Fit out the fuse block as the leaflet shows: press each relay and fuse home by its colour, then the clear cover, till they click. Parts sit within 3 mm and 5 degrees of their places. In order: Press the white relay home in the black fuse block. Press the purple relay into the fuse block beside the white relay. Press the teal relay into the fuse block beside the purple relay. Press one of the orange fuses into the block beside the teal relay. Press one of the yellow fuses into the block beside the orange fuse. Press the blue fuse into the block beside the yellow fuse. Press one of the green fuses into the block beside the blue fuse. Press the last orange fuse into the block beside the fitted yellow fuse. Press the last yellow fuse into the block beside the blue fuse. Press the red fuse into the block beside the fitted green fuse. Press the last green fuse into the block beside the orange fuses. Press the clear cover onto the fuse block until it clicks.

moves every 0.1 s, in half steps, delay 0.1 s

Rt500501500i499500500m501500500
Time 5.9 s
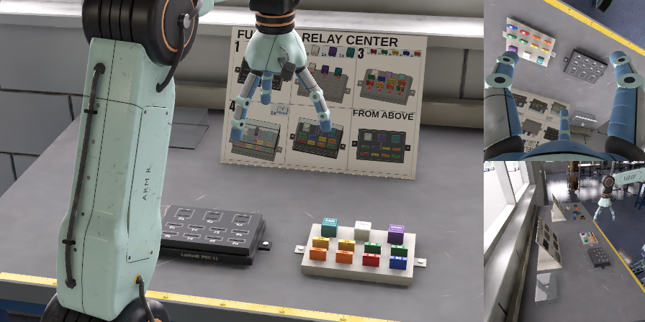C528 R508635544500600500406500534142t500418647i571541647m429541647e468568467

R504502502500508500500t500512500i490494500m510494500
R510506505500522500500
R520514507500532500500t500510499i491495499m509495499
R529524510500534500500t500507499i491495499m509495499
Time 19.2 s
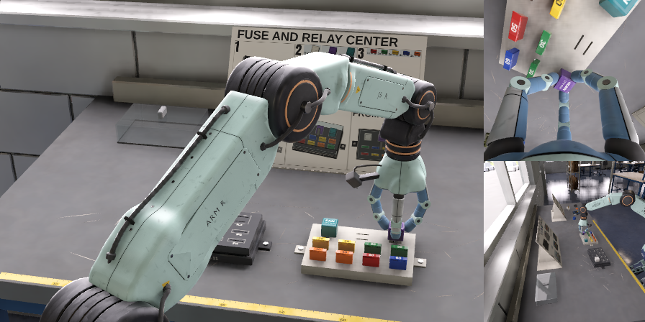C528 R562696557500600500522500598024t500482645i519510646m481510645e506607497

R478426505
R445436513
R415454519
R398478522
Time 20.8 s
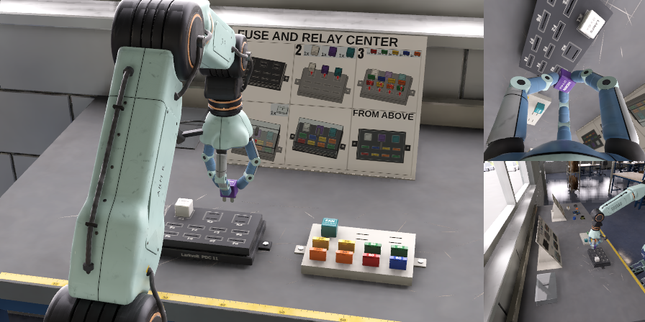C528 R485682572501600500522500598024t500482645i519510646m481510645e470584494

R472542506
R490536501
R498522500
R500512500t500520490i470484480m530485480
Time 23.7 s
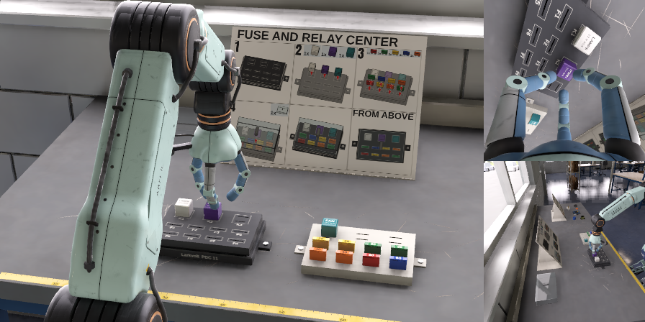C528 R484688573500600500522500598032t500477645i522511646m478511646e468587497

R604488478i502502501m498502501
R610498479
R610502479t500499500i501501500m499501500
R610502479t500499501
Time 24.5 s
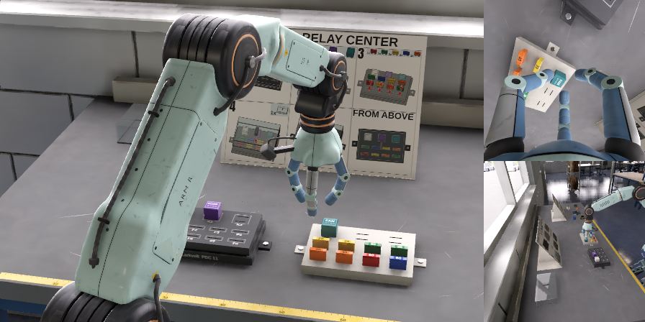C528 R528688564499600500522500598039t500472647i524514646m476514646e486591495

R520550495
R504540498
R500526500
R500512500
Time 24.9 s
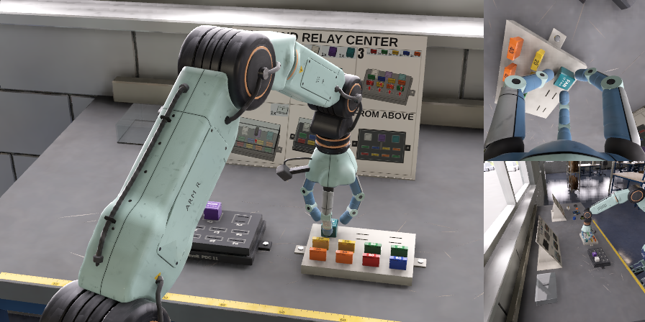C528 R533697563500600500522500598039t500472647i524514646m476514646e491596498

hold
hold
Rt500506500i496498500m504498500
hold
Rt500506499i496497500m504498500
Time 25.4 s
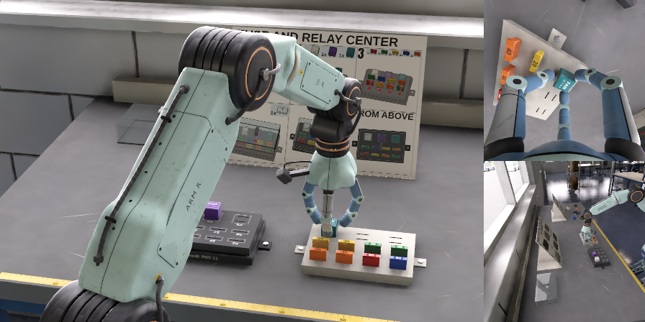C528 R533698563500600500522500598035t500475647i522513647m477513646e491597498

Rt500506500i496497500m504498500
Rt500505500i500499500m500501500
Rt500505498i493496497m507496497
Rt500513493i481490490m519489490
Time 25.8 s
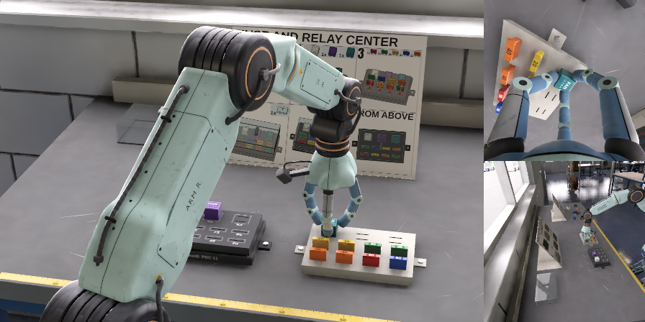C528 R533698563500600500522500598029t500480647i521512647m479512647e491596498

Rt500521487i471484481m529483481
R500498502t500523486i469484479m531483479
R500488502t500521488
R500474500m530484480
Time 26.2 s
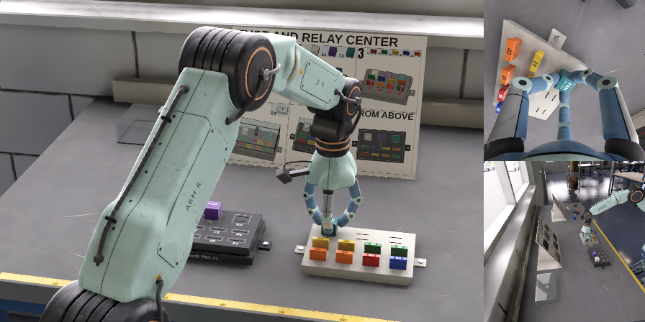C528 R533698563500600500522500598024t500483645i519510646m481511646e491597498

R496450502
R488432503
R459436507
R429450514
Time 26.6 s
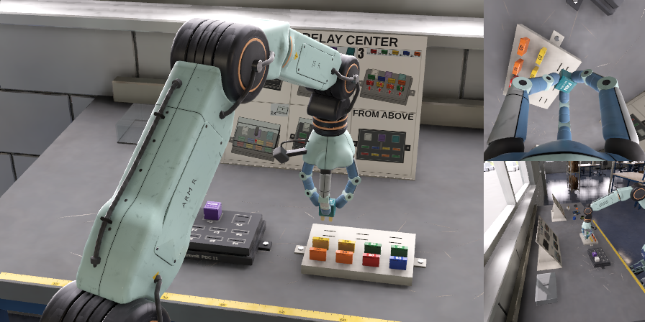C528 R531686564500600500522500598024t500483645i519510646m481511646e489593495

R411470518
R403488518
R401498518
R405504518
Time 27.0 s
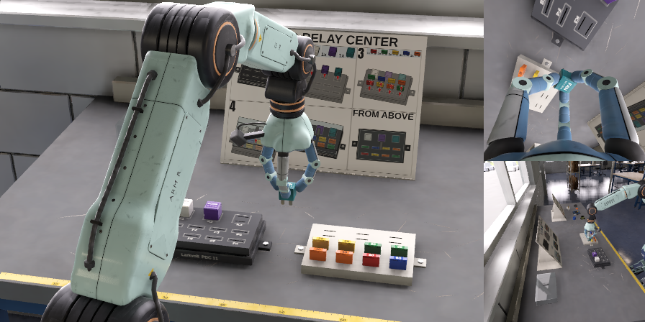C528 R511681567500600500522500598024t500483645i519510646m481511646e480587493

R415514515i469486480
R429522512
R457532507
R482540503
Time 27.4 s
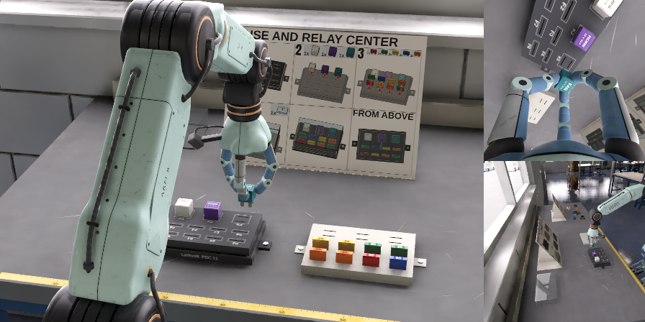C528 R494684570501600500522500598024t500483645i518511646m481511646e473585494

R496532502
R498522500
Rt500519489m531485479
R500502500
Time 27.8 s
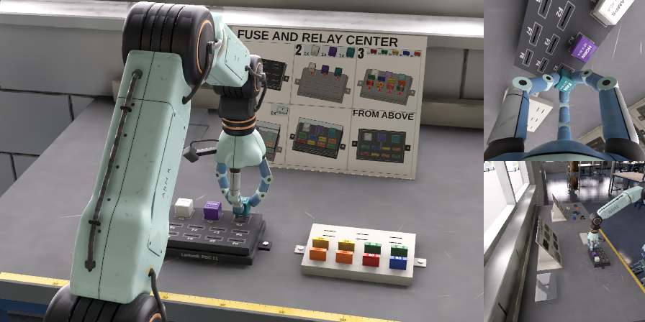C528 R492691570500600500522500598024t500483645i518511646m481511646e472587497

hold
hold
R500504498
R500508498502500500500
R500514498
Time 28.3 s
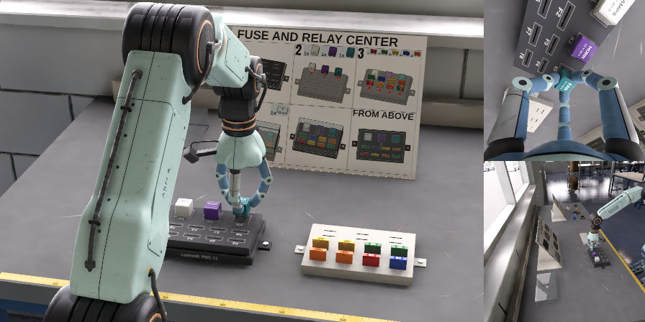C528 R492691570500600500522500598024t500483645i518511646m481511646e472587497

R500516500
R500522500t500519490i468486479
R500526500
R500528500
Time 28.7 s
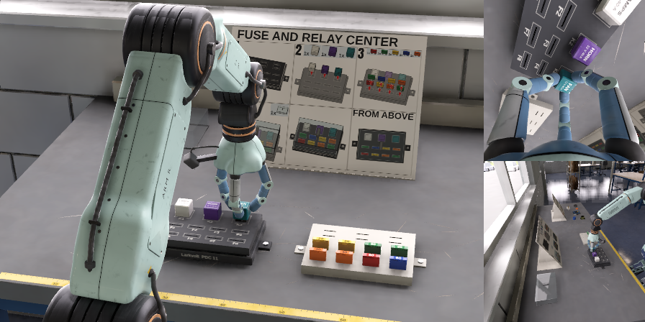C528 R492693570500600501522499598023t500484644i518511646m481511645e473588497

R500528500t500520489i471483481m529483481
R500524500
hold
hold
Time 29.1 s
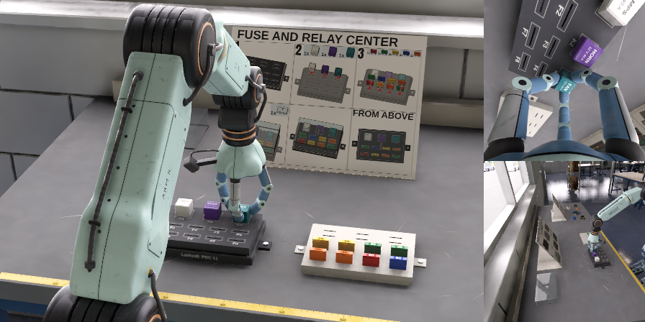C528 R492695570500600502522498598023t500483645i518510645m481510645e473588498

R500510500498500500500t500516492i477488487m523488487
R500502500t500505498i492496497m508496497
R500500502t500499500i501501500m499501500
R500500500t500497500i502502500m498502500
